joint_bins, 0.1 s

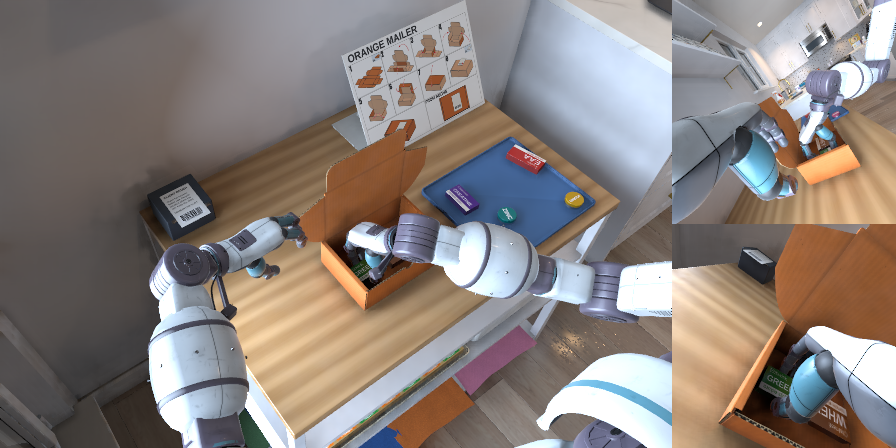R joints 43 12 -44 103 0 -86 46, 675 43 828, 1 0 -100, 100 -1 1, 39, tips 21 24 153, 29 83 155, 5 84 154. L joints 57 50 -36 87 120 -68 -71, 706 233 1004, 8 -49 -87, -12 86 -50, 55, tips 21 -21 153, 30 -95 155, 6 -96 154. Torso joints 518. Base. Camera 102 578 1996, 48 -38 -79, -61 -80 1

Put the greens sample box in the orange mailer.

128 128 128 128 128 128 128 55 128 121 129 128 132 129 128 130 128 128 128 128 128 128 128 128 118 128 128 128 128 128 128 128 128 128 128 128 128 128
